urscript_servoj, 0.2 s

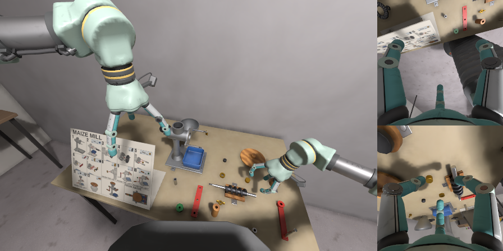R joints 54 66 -71 106 -116 78 78, 434 -319 871, 6 32 -95, -43 87 26, 66, tips 0 -41 146, 36 20 147, -35 20 146. L joints 123 36 -97 114 -97 112 -50, 398 145 1200, 0 0 -100, 0 -100 0, 142, tips 0 82 147, 71 -41 147, -71 -41 147. Torso joints 422. Base. Camera 111 0 1467, 76 1 -65, 1 -100 0
servoj([0.9430, 1.1601, -1.2414, 1.8507, -2.0304, 1.3563, 1.3646]) # right
rq_move(137) # right
set_thumb([0.000, -0.041, 0.146]) # right
set_index([0.036, 0.020, 0.147]) # right
set_middle([-0.035, 0.020, 0.146]) # right
servoj([2.1553, 0.6365, -1.6915, 1.9893, -1.6869, 1.9470, -0.8735]) # left
rq_move(0) # left
set_thumb([0.000, 0.082, 0.147]) # left
set_index([0.071, -0.041, 0.147]) # left
set_middle([-0.071, -0.041, 0.147]) # left
set_torso([0.422])
set_base([0.000, 0.000, 0.0000])

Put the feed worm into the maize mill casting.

servoj([0.9397, 1.1533, -1.2551, 1.8781, -2.0103, 1.3339, 1.1990]) # right
rq_move(136) # right
set_middle([-0.036, 0.020, 0.146]) # right
set_base([0.000, 0.000, -0.0004])
